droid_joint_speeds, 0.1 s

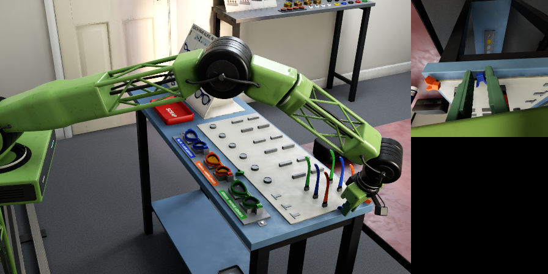R joints 18 67 57 19 69 35, 1045 -242 856, -10 35 -93, -89 -46 -7, 21. Torso joints 699. Base. Camera 471 -1256 1705, 14 86 -49, 99 -15 1

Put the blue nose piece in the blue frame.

[0.00, 0.00, 0.00, 0.00, 0.00, 0.00, 0.93, 0.000, 0.000, 0.000, 0.00]
